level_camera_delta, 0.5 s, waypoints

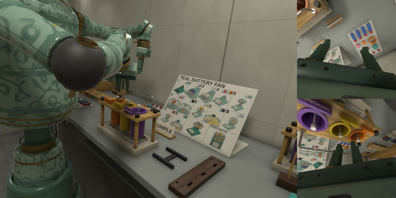R -90 165 733, 3 83 55, -100 0 6, 22. L -39 117 988, -9 100 0, 4 0 100, 80. Base. Camera 395, 2 26 96, 100 -7 0

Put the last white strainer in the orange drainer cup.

R551499383496533502540 L500500500500500500500 B500500500
